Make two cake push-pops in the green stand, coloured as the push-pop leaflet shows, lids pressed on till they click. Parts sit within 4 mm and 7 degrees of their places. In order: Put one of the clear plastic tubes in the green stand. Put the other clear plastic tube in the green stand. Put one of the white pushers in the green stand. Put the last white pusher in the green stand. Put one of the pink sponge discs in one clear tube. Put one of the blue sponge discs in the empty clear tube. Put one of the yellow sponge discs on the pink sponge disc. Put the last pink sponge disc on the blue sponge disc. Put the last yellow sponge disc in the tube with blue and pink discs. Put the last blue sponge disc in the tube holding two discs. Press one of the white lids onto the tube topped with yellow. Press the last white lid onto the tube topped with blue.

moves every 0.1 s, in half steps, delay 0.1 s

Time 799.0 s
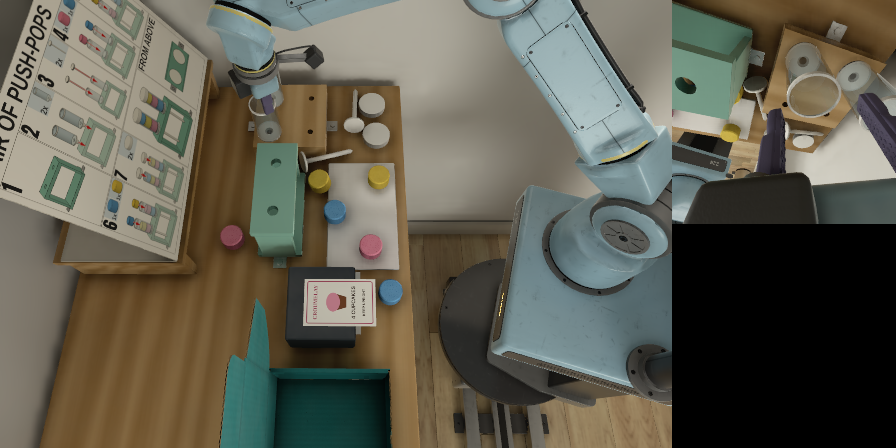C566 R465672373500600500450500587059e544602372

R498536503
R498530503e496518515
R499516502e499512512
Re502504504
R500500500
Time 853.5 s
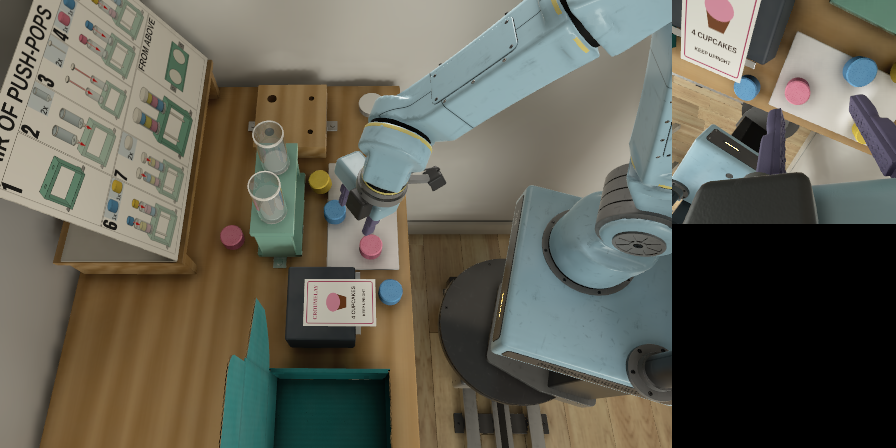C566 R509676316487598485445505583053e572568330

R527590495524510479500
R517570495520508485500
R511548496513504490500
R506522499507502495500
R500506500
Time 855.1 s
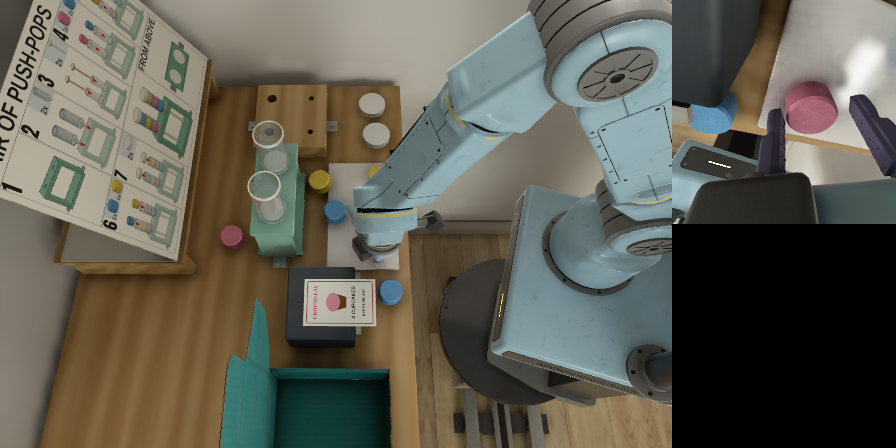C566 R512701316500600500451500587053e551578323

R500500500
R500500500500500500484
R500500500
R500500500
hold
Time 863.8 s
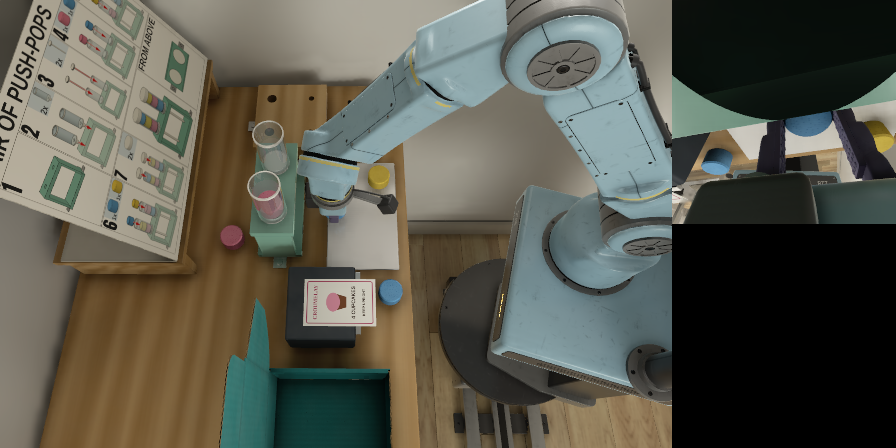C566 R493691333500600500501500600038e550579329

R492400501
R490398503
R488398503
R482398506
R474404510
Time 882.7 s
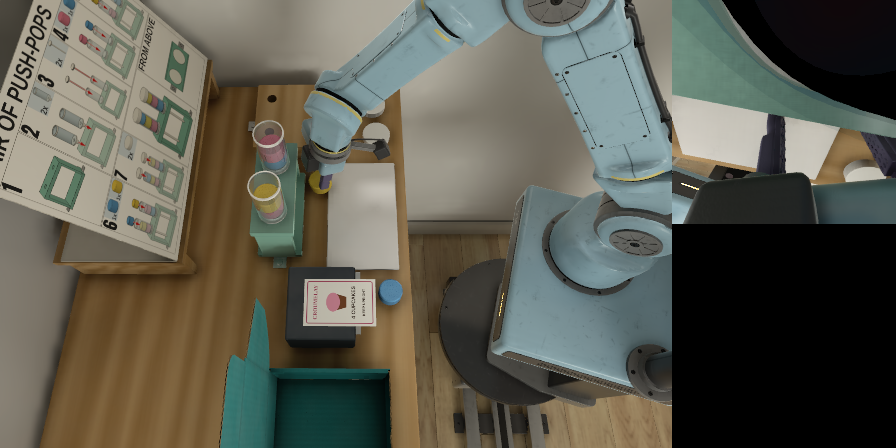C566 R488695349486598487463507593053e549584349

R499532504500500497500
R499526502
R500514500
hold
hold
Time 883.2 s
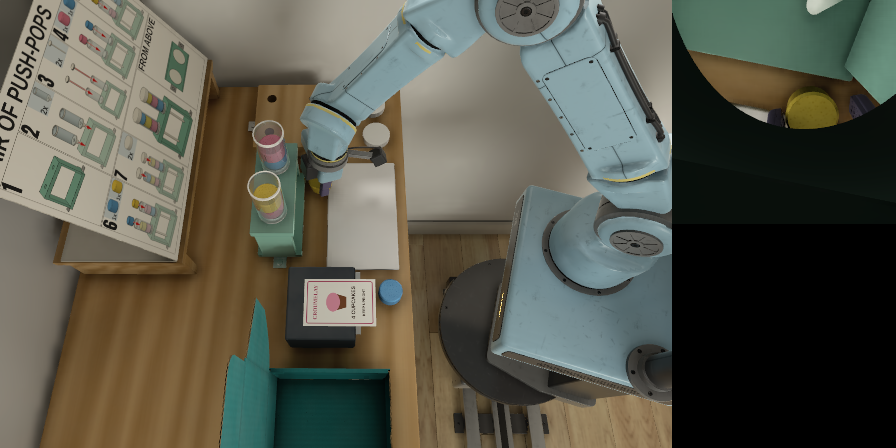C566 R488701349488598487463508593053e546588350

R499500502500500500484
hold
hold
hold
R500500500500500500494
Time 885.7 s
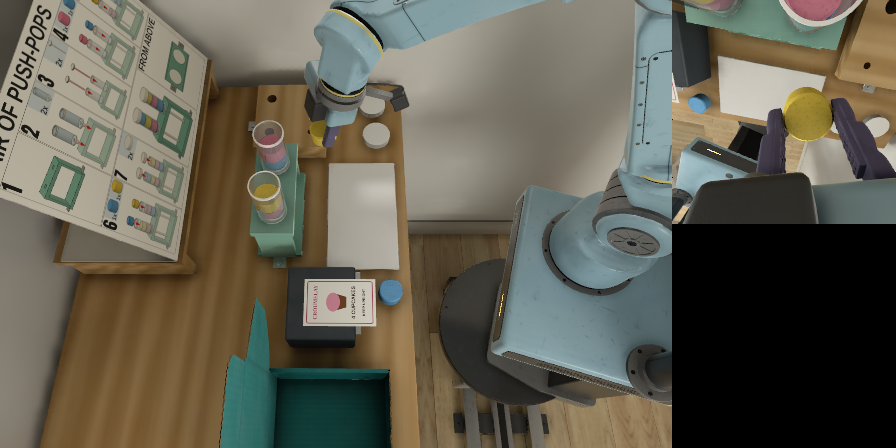C566 R489654349476596487463503593038e572569340

R424450483500500513500
R416476484500500510500
R432502490
R457510494500500503500
R478508498
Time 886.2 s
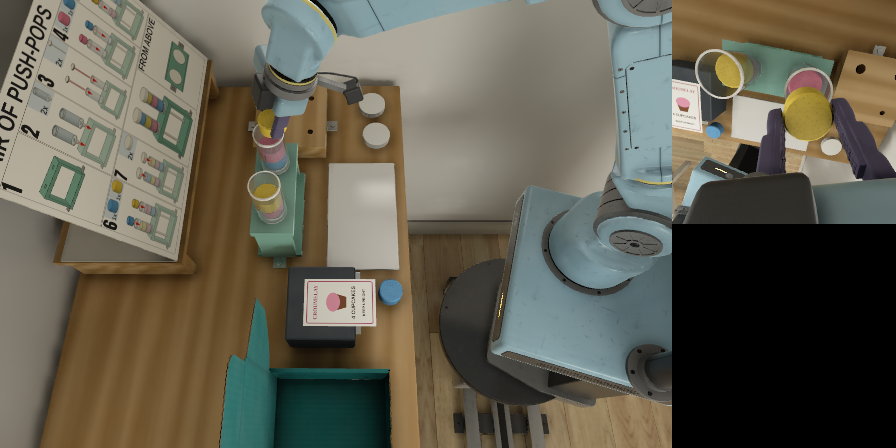C566 R471648345469594487463500593038e563573340

hold
hold
hold
R502510501
R503520502503500500500
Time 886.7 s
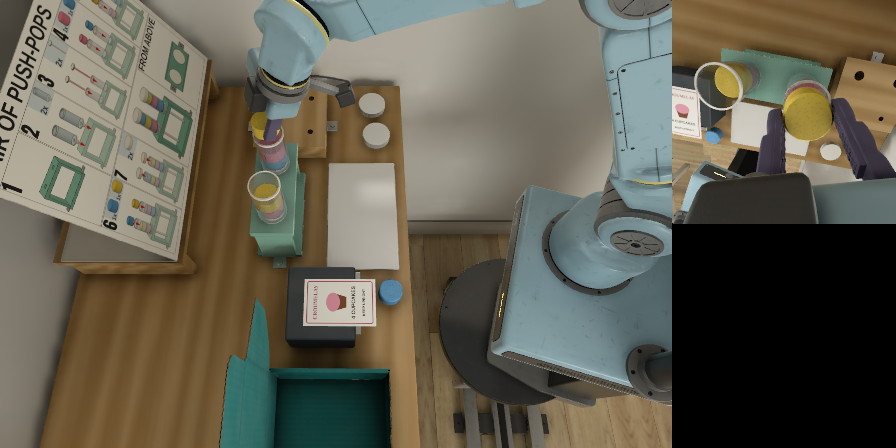C566 R470649345468594488463500593038e562574341

R502522504
R502520501502500501512
R502512501
hold
R500500500
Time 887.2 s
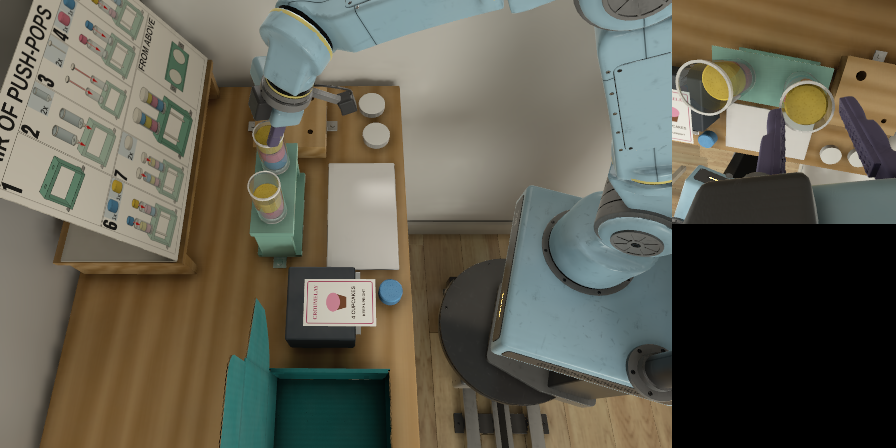C566 R471653346468594489463498593050e562574341

hold
hold
R506484492
R515470481501500498500
R541472461501504496500
R566488445500510490500
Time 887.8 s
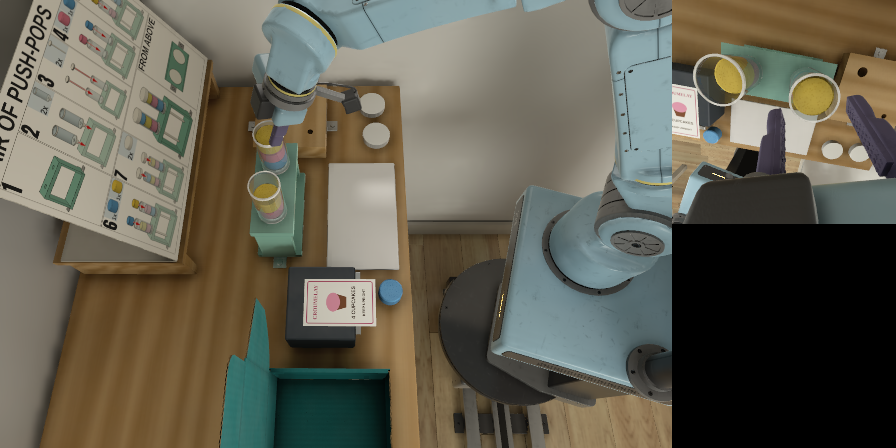C566 R475649342469595490464498593050e566571337

R581508439500516484500
R587526438499520482500
R589540442500522480500
R590544441502522478500
R584550439503522480500
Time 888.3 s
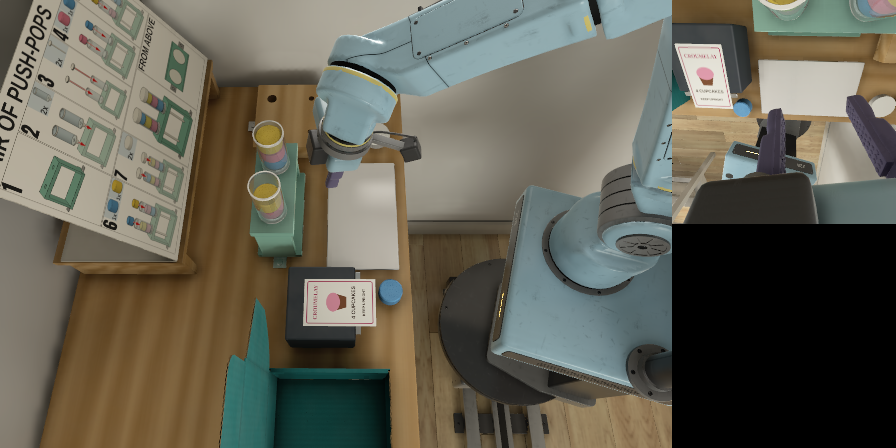C566 R498656325483598494481503598050e577565327

R577556438505520481500
R568566436504518482500
R556572435503514487500
R543580435503512490500
R533584435502510491500
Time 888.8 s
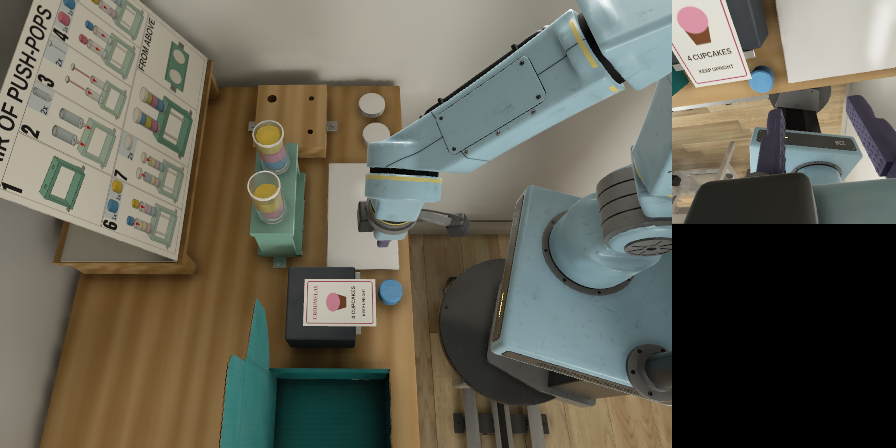C566 R515675308497600499498501600050e574566321

R518586438501506493500
R510584442
R505566455
R501544470
R500520487
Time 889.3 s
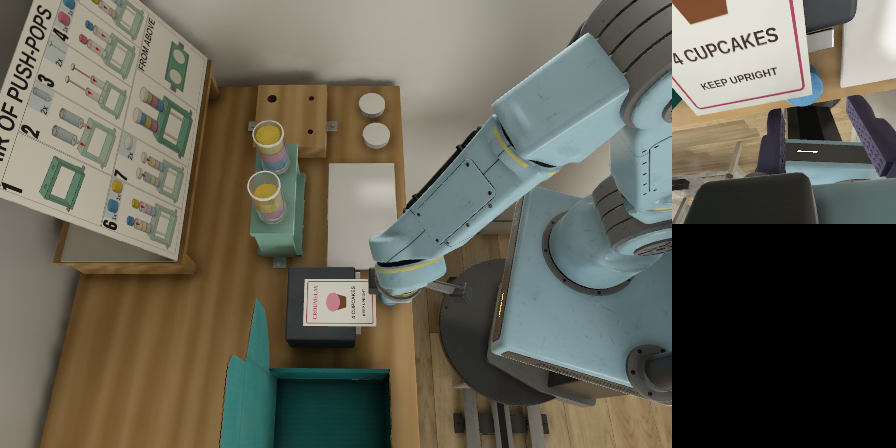C566 R518694295500600500500500600050e558574313

hold
hold
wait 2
R500500500
R500506500
R500516500
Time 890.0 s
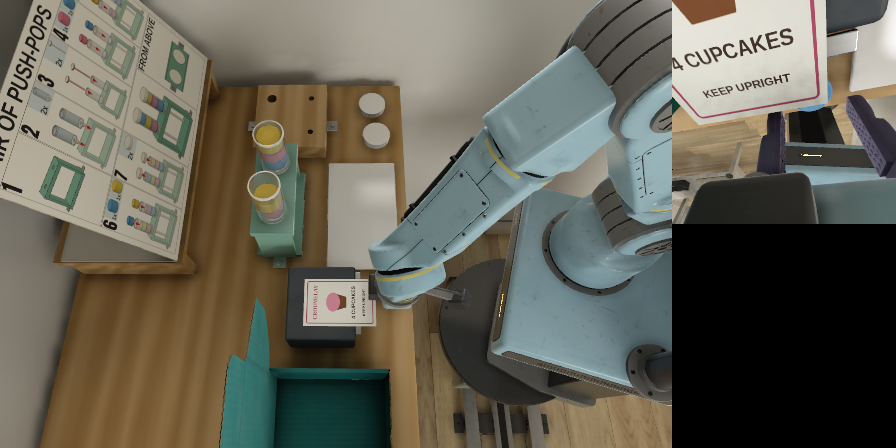C566 R518695294500600500500500600050e558575312

R500522500
R500526503
R502528504
R501524506
R499516504
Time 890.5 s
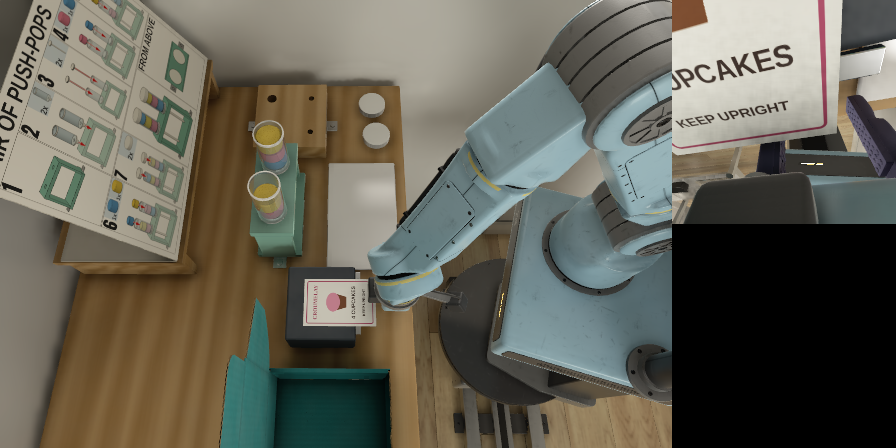C566 R518701295500600500500500600050e552578311

hold
hold
R500500500500502500487
hold
hold
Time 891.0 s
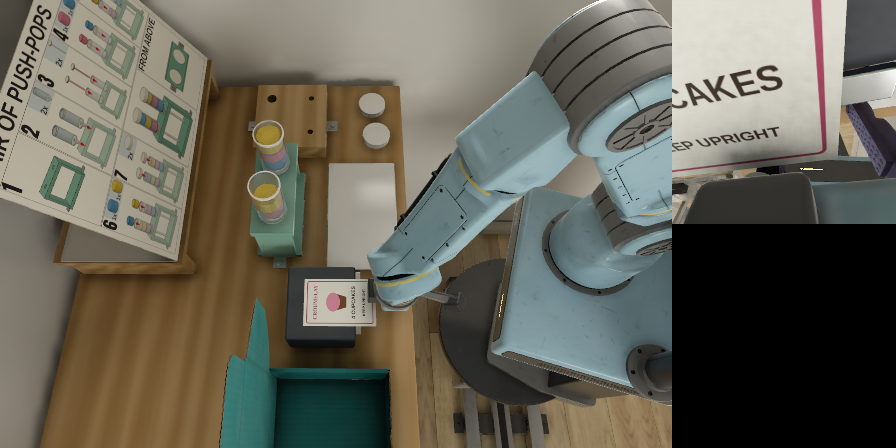C566 R518702295500600500501500600046e552578311

hold
R500500500500498500495
hold
hold
R500500500500502500508
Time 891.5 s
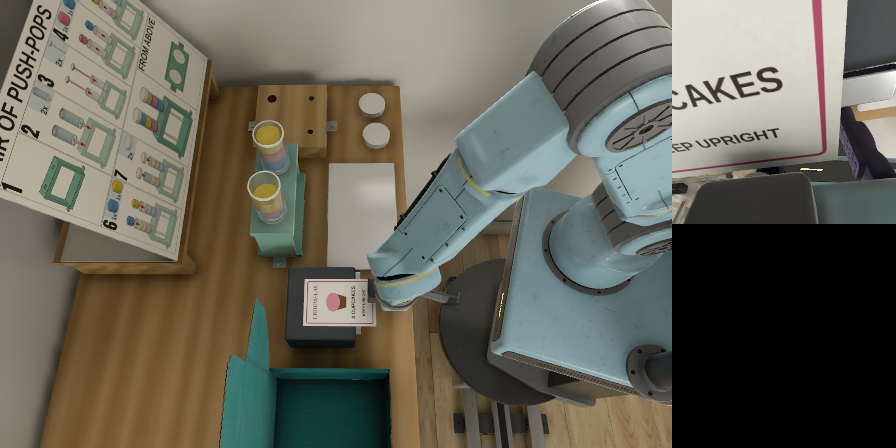C566 R518702295500600500500500600038e552578311

hold
hold
hold
hold
R501484498
R502466497
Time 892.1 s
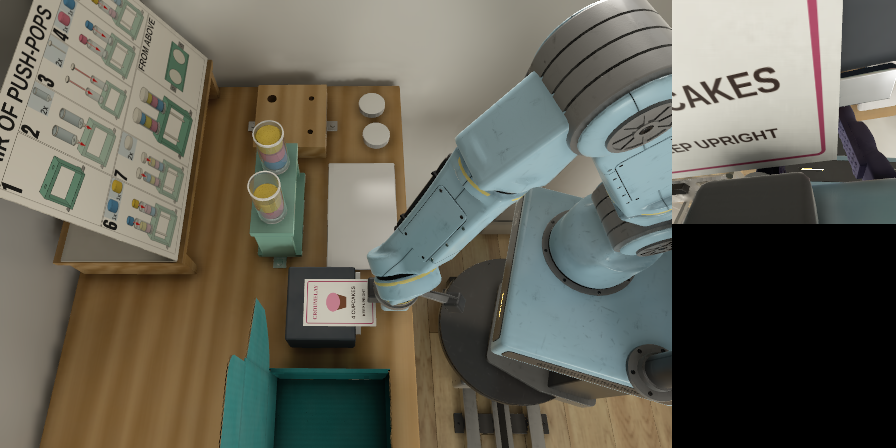C566 R518701295500600500501500600038e553578311

R509450502
R514442508
R510430520
R499422530
R473420535
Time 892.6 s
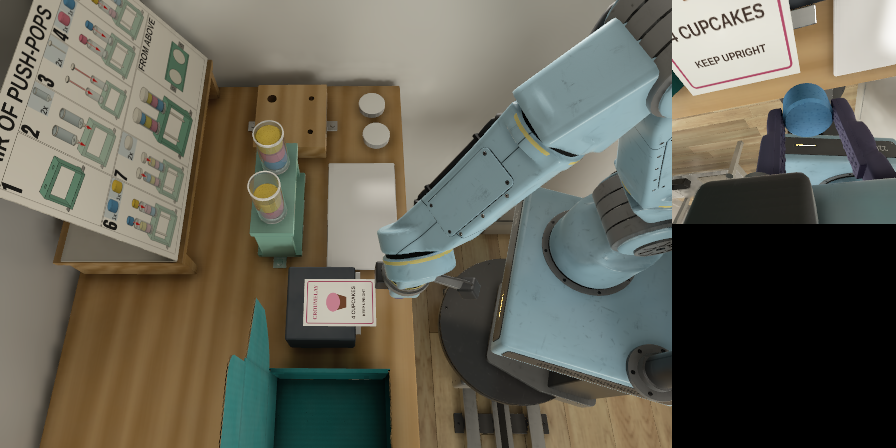C566 R520684299500600500501500600038e568569316

R450424532
R435428531
R431428532
R431432530
R428434530
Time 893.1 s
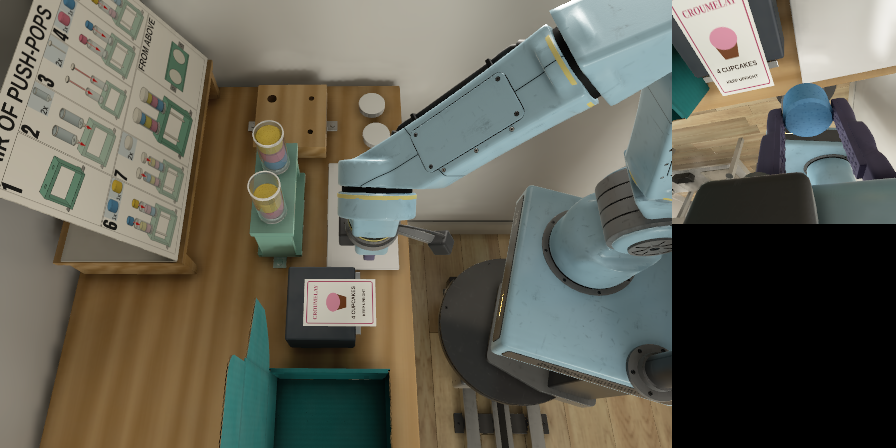C566 R504664307500600500501500600038e571568321

R425438530
R424442532
R420446534
R419454535
R415470537502500501500
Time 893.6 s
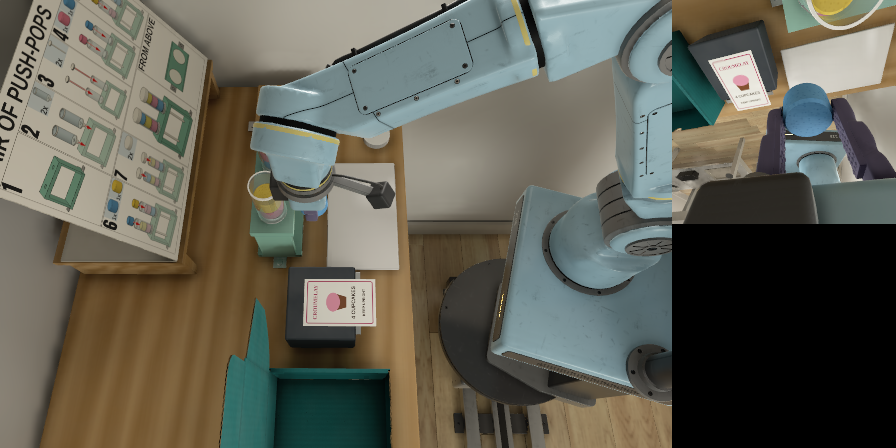C566 R483648316500600499501501600038e560573324

R420490537
R439508529
R462518519
R483512509
hold
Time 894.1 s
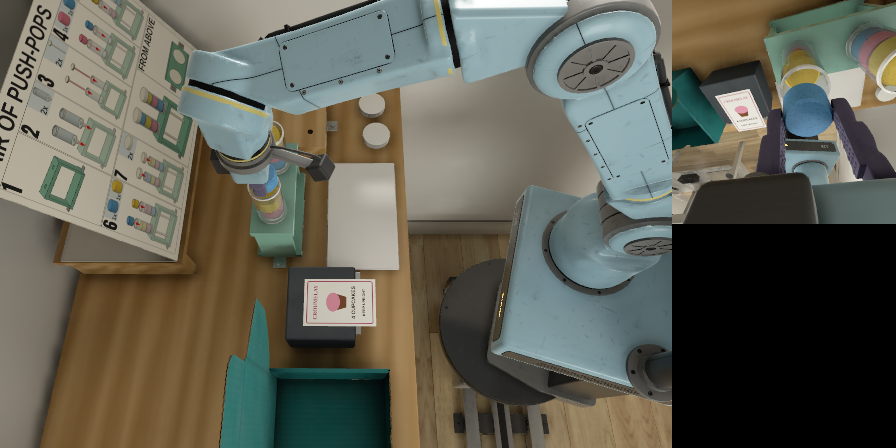C566 R469649323500600500501500600038e549580327

hold
hold
R500512500501500498500
R502524501504500498500
R500528500
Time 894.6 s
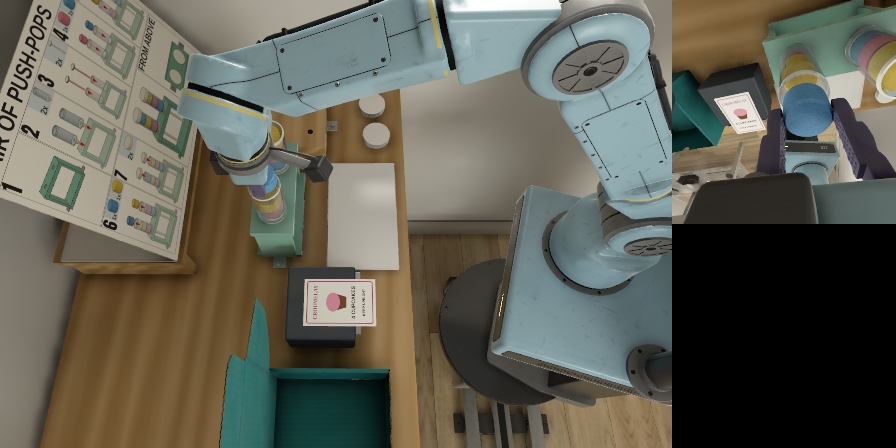C566 R469651323500600501501499600038e548580326

R500524500503500500512
R500514500500500500500
hold
R502500501
hold
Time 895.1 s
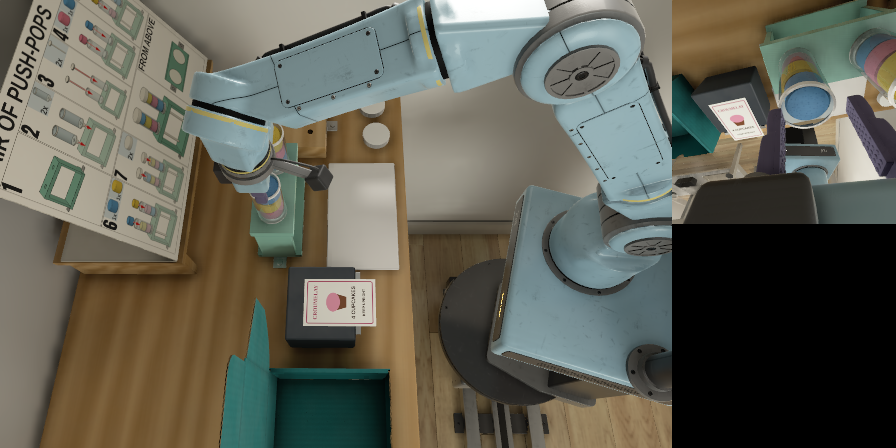C566 R469655323500600502501498600050e547581326

hold
R504484501500502500500
R512468504500504500515
R533466529500514500500
R552476554500524500500
R561506571499526502500
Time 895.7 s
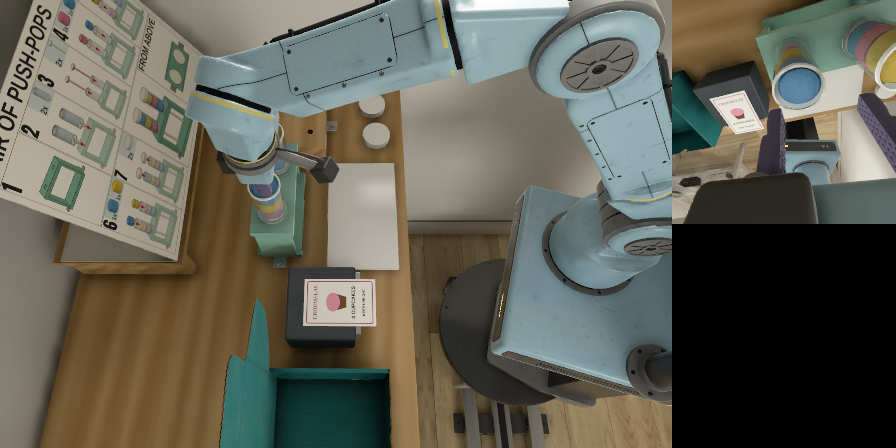C566 R474649327500600502508498600065e554576328

R556538574499524502500
R552558576498524499500
R550562575500524500500
R548566571500522500500
R545568569500520500500
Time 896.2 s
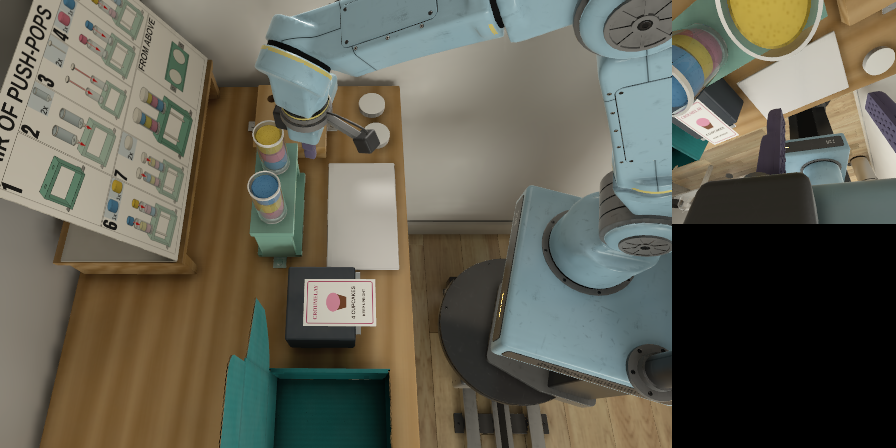C566 R489661347500600501531499595065e560573334

R544570567500520500500
R545574566500522500500
R545576563500522500500
R544578560500522500500
R542578556500522500500
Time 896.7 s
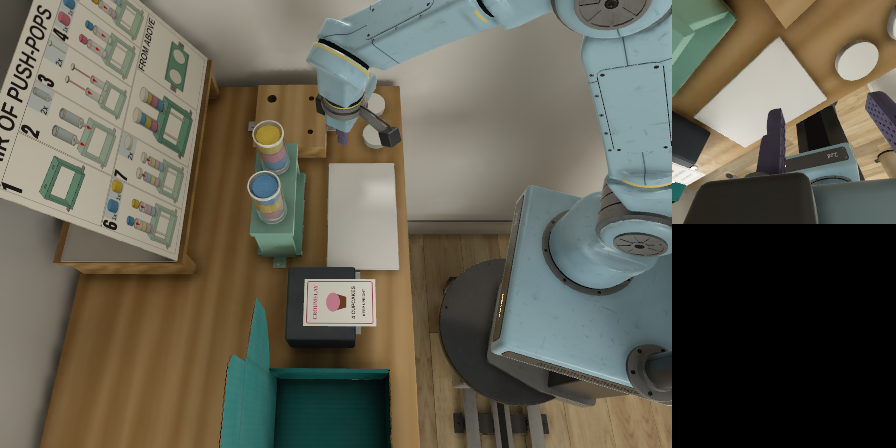C566 R501681365500600500549500587065e557577343

R539574551500520500500
R532560538500514500500
R521540524500510500500
R510518513
hold
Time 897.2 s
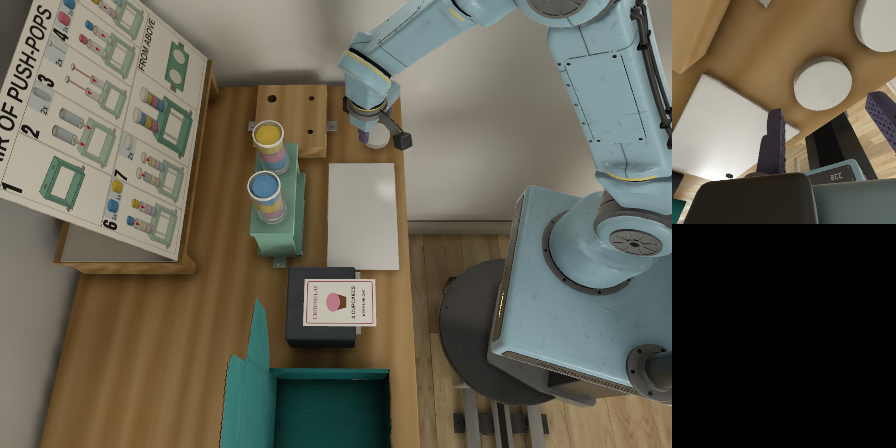C566 R509697376500600500561500579065e553582351

R500500500
hold
hold
hold
R500510500
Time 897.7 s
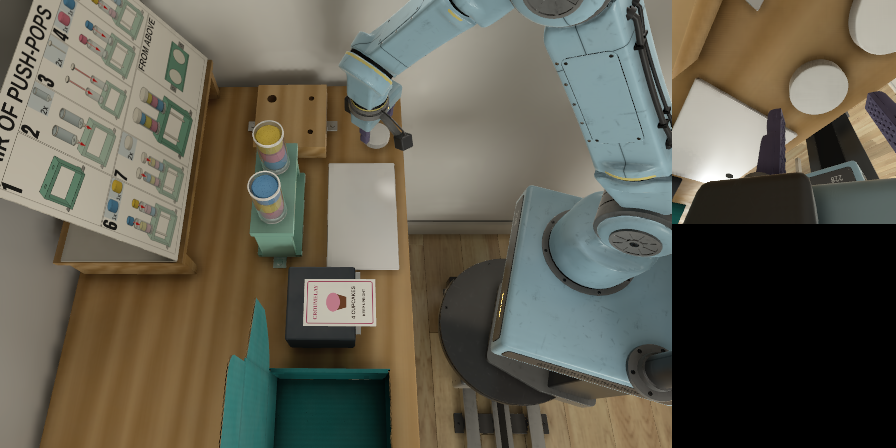C566 R509697376500600500561500579065e553582351

R502520501
R503526502
R503528502
R502526504
R503522502
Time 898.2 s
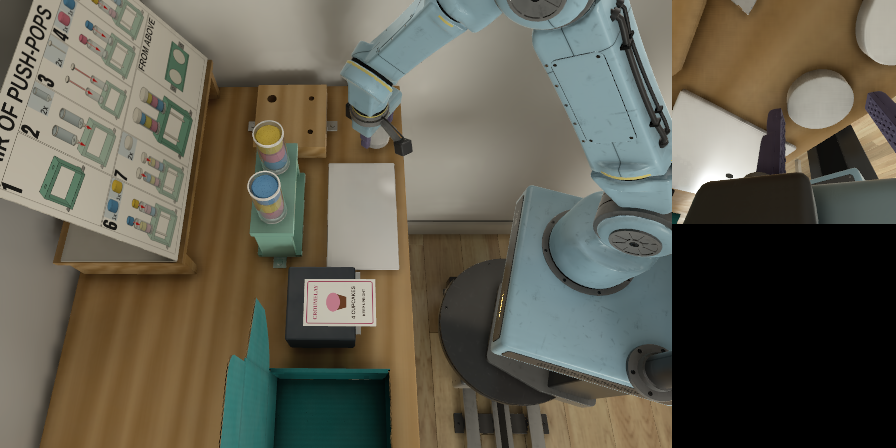C566 R509704376500600500561500579065e550585353

R502512501
hold
hold
R500498500500500500477
hold
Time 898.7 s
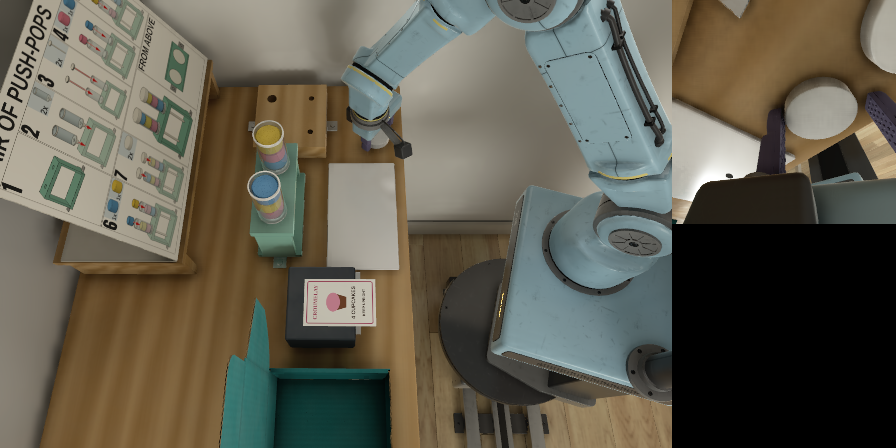C566 R510705377500600500561500579065e549586354

R500500503
hold
hold
hold
hold
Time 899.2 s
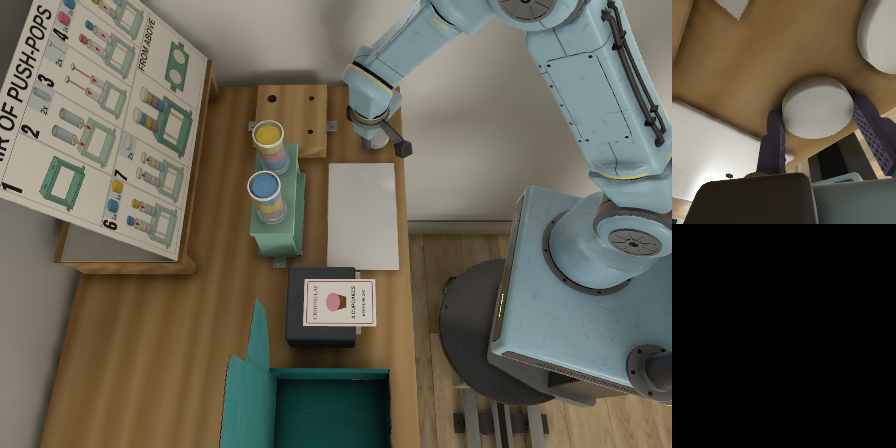C566 R510705377500600500561500579053e549586354

hold
R500484497
R495464493
R486438486
R476420479
R470412474
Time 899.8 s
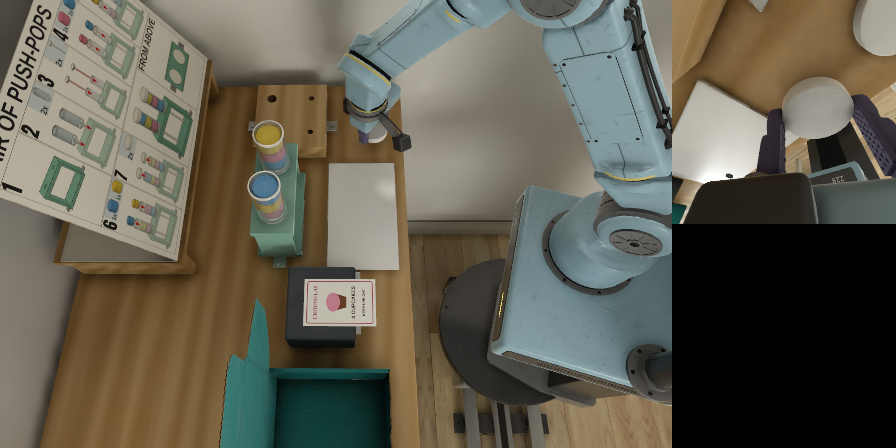C566 R507693374500600500561500579053e554580348

R464408472
R458410469
R452414467
R448416466
R445418467
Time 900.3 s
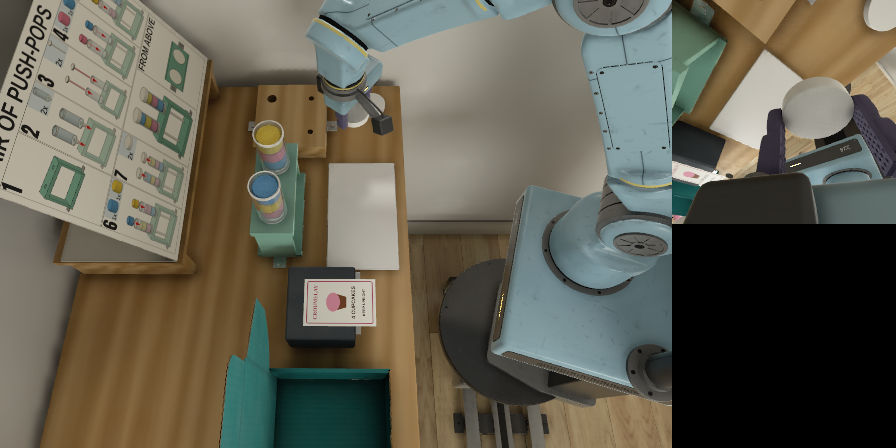C566 R495669366500600500561500579053e560575339

R443420466
R438424462
R433438455
R424450451
R421476448
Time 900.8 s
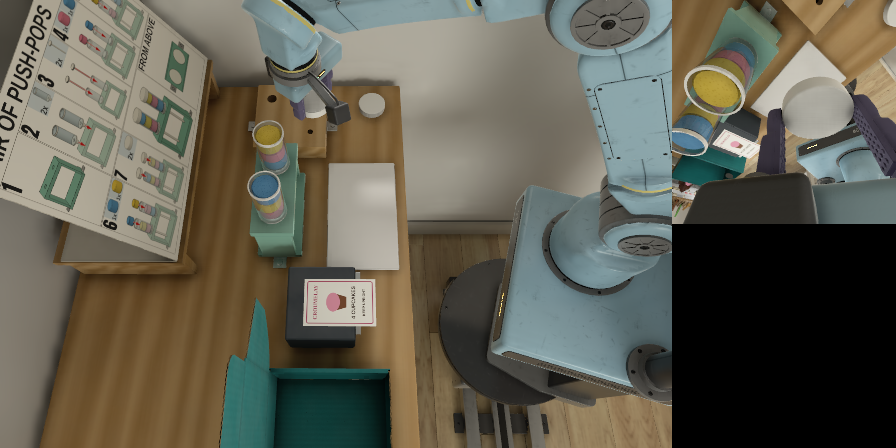C566 R478650354500600500561500579053e554577334

R426498449
R441512459
R463514473
R483508486
hold
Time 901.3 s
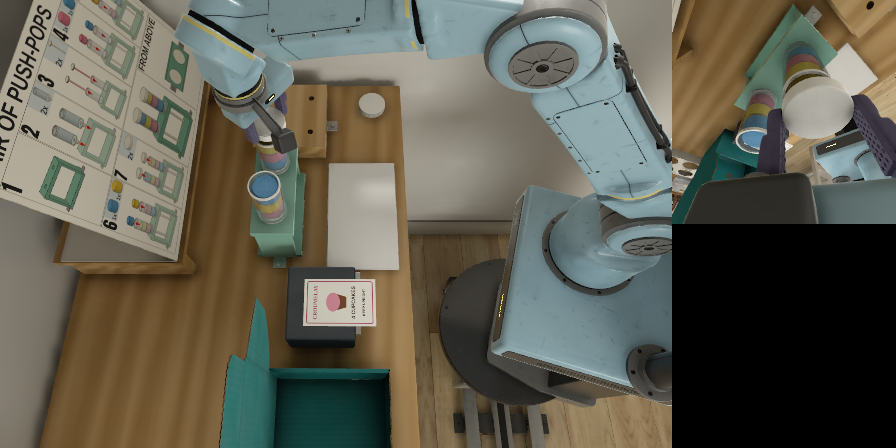C566 R465651345500600500561500579053e544584331

hold
hold
R502512501
R502520501
R502524501501502498500
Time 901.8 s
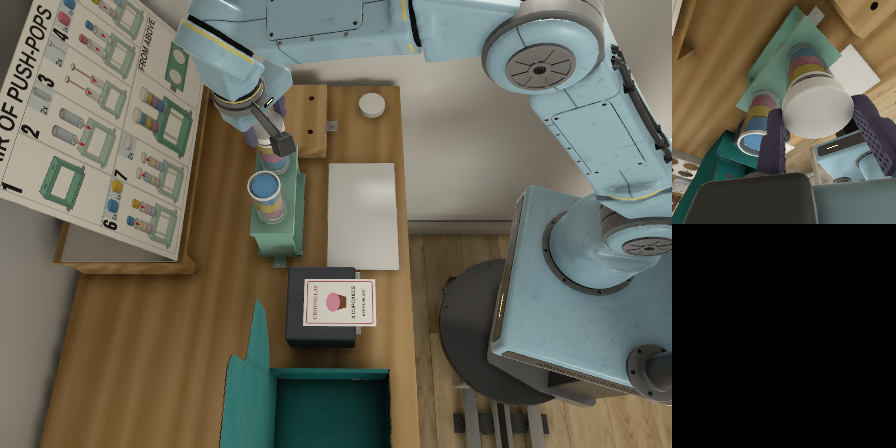C566 R465653345500600500561500579053e544585332

R500524500
R500522500
R500520500
R500522500
R500526500
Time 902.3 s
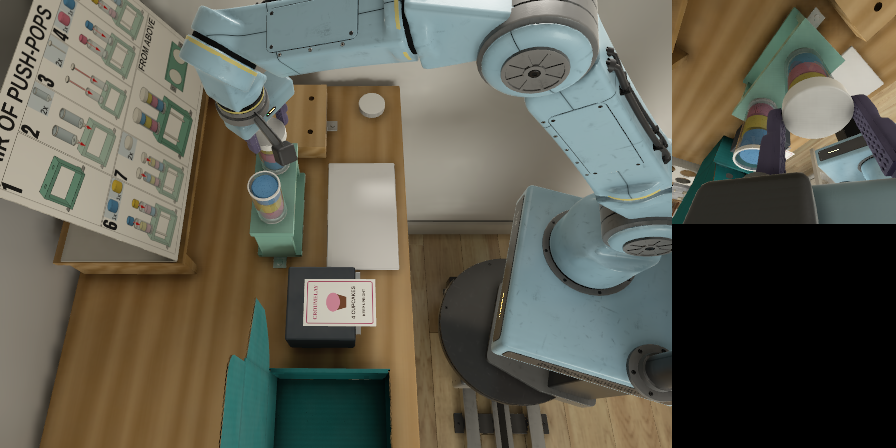C566 R465657345501600501562499579053e542585331

R500526500
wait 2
R500518500
R500508500
R500500500
R500492500
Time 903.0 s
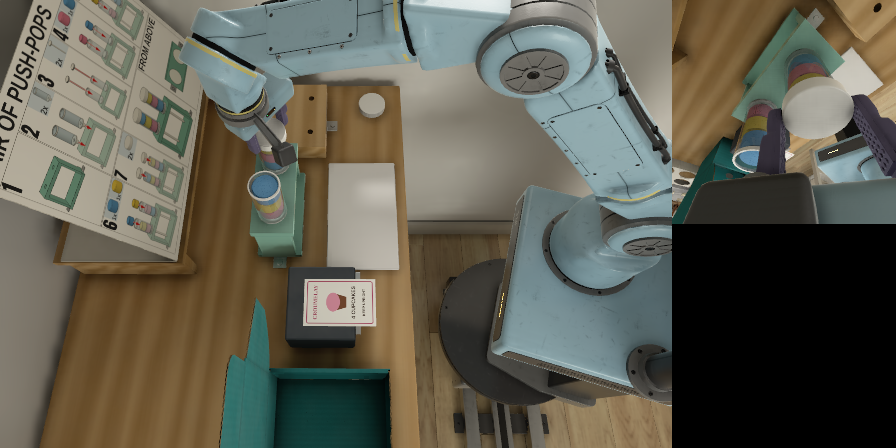C566 R465657345501600501562499579053e543585331

R501490498
hold
R500498500
hold
hold
R500492500
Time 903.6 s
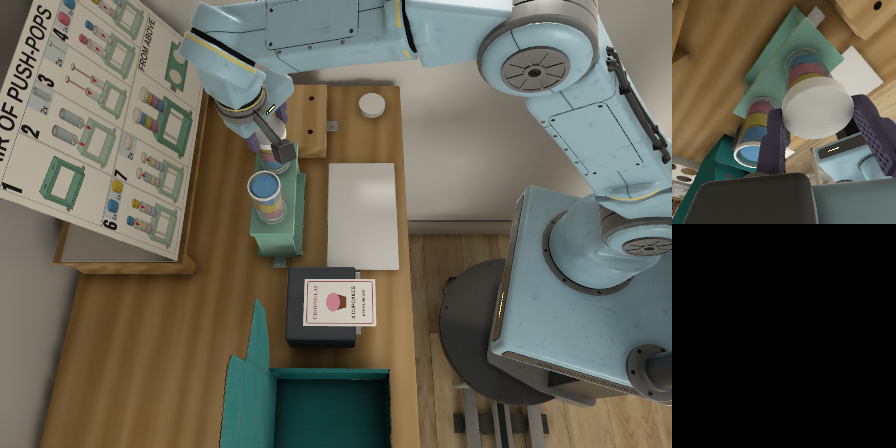C566 R465655345501600500562499579053e543585331

R500484500
R500480500
R500482500
R500488500
hold
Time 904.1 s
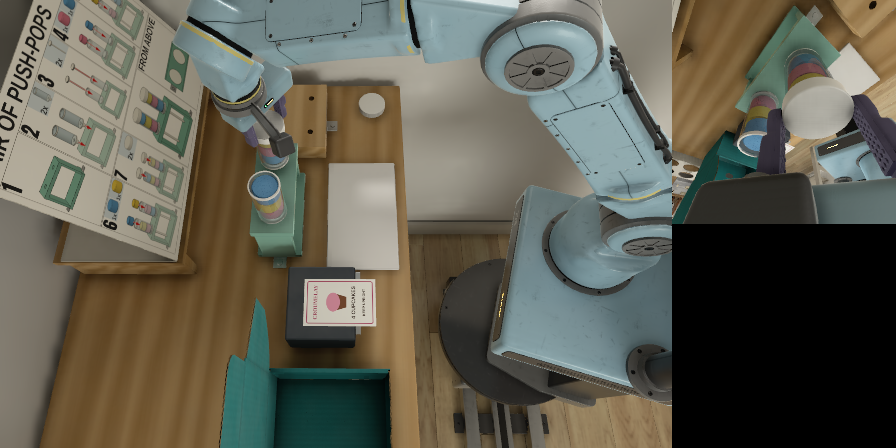C566 R465651345501600500562499579053e544584331

hold
hold
R500510500
R500520500503500500500
R500526500
R500524500
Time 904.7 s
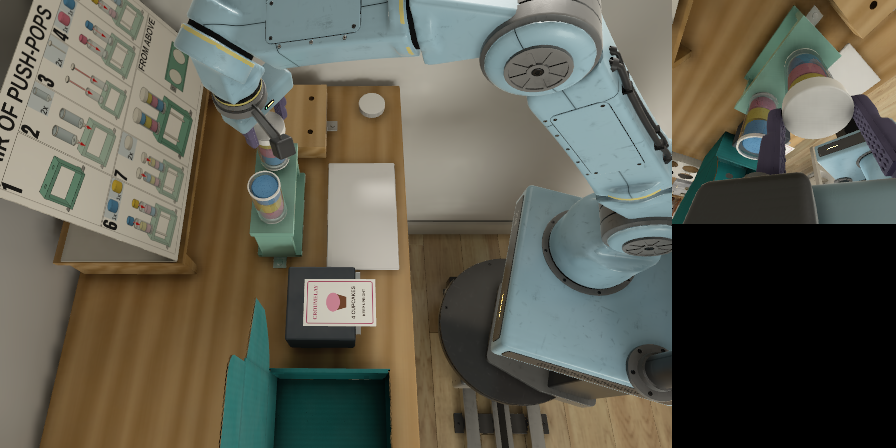C566 R465654345501600501562498579053e543585331

R500522500
R500520500
R500524500
R500532500
hold
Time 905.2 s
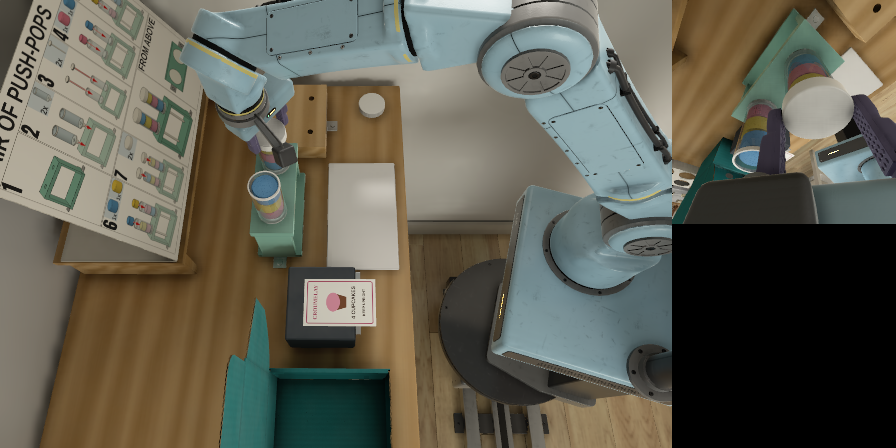C566 R465657345500600502562498579053e542585331

hold
R500528500496500499500
hold
hold
R500518500
R498508499
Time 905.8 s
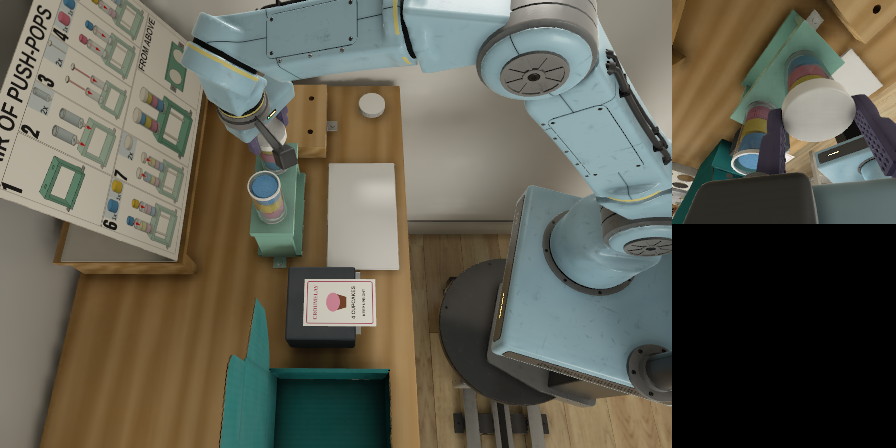C566 R465658345501600503562497579053e542586331

R498500499
R500492500
R501490498
hold
hold
